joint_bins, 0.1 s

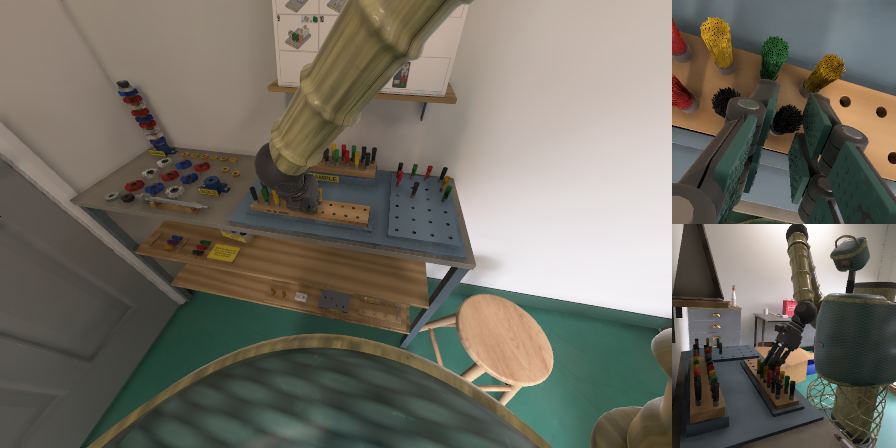R joints 150 -9 54 120 -82 -42 114, 561 208 72, 54 3 -84, 5 -100 0, 20. Torso joints 418. Base. Camera 127 20 486, 66 17 -73, 25 -97 0

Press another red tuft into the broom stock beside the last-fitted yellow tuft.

128 128 128 128 128 128 128 63 128 128 128 128
